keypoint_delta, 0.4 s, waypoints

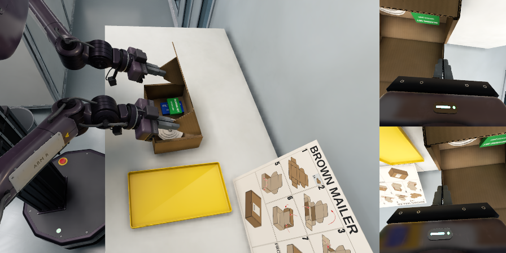R 47 586 387, 88 43 19, -20 -2 98, 2. L -6 585 600, 87 43 24, -27 1 96, 2. Base. Camera 1589, 13 83 54, 99 -16 0

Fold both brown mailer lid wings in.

R490573504522425502524425494 L493573492520427508519426517 B500500500
